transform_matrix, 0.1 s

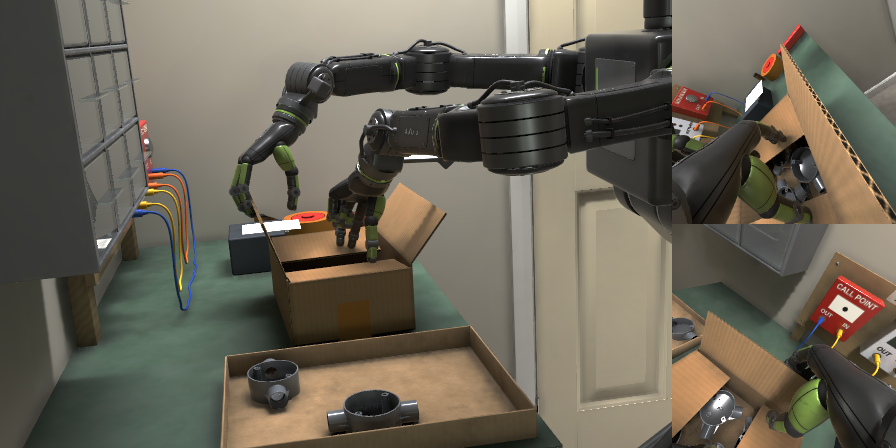R 648 -41 177, -8 23 -97, 95 32 0, 51, tips 15 14 124, 21 82 125, 4 79 125, -13 80 122, -27 82 109. L 514 -14 101, 23 7 -97, -29 96 0, 96, tips 18 10 122, 24 -98 126, 6 -106 125, -10 -41 66, -21 -39 60. Base. Camera 559 1201 450, -1 -97 -24, -100 3 -8
right matrix: -0.306 0.949 -0.079 0.648 0.921 0.316 0.226 -0.041 0.239 -0.003 -0.971 0.177; gripper: 0.051; thumb: 0.015 0.014 0.124; index: 0.021 0.082 0.125; middle: 0.004 0.079 0.125; ring: -0.013 0.080 0.122; little: -0.027 0.082 0.109
left matrix: -0.929 -0.286 0.235 0.514 -0.277 0.958 0.072 -0.014 -0.245 0.002 -0.969 0.101; gripper: 0.096; thumb: 0.018 0.010 0.122; index: 0.024 -0.098 0.126; middle: 0.006 -0.106 0.125; ring: -0.010 -0.041 0.066; little: -0.021 -0.039 0.060
base: 0.000 0.000 0.000

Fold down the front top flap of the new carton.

right matrix: -0.342 0.929 -0.141 0.617 0.908 0.365 0.207 -0.049 0.243 -0.057 -0.968 0.180; gripper: 0.050; index: 0.021 0.079 0.125; middle: 0.004 0.080 0.125
left matrix: -0.929 -0.287 0.235 0.515 -0.278 0.958 0.072 -0.013 -0.245 0.002 -0.969 0.100; thumb: 0.019 0.008 0.123; middle: 0.006 -0.107 0.125
